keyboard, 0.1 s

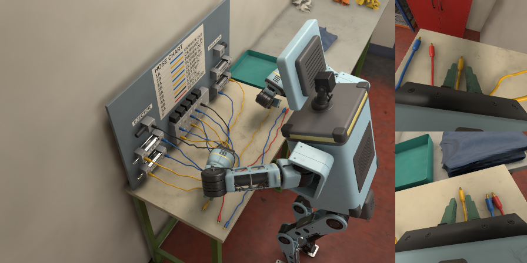R 362 1444 1600, 41 65 65, 84 0 -54, 22. L -29 1444 963, -41 64 -65, -85 0 53, 22. Base. Camera 1489, -4 72 69, 100 6 0

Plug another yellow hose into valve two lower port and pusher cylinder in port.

R> d3 f5 w4 q1 L> a3 f5 s5
